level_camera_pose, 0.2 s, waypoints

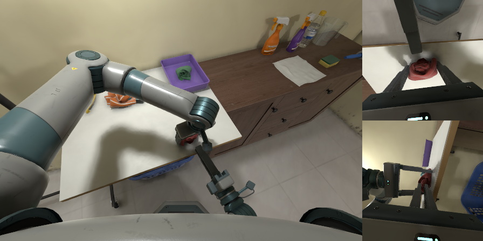R 70 580 252, -46 -1 89, 0 100 1, 10. L 32 600 321, -11 97 23, -90 0 -43, 90. Base. Head 0 56. Camera 1446, 0 83 56, 100 0 0
R517645313454499589500600501010 L508650330489597523410500457090 B500500500 E500500

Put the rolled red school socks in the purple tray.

L508650330489597523410500457082
